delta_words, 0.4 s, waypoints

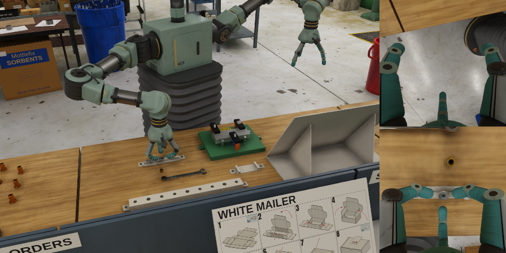R -130 763 1039, -1 100 0, -96 -1 28, 38, tips 0 -27 132, 23 14 133, -23 13 132. L 527 553 1490, 0 100 0, -83 0 -56, 142, tips 0 82 147, 71 -41 147, -71 -41 147. Base. Camera 788, -2 52 86, 100 3 0

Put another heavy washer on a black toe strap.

R left 2 down 20 near 1 tipaway 0 close 1t500500500i499500500m500500500 L right 0 tipaway 0 B500500500
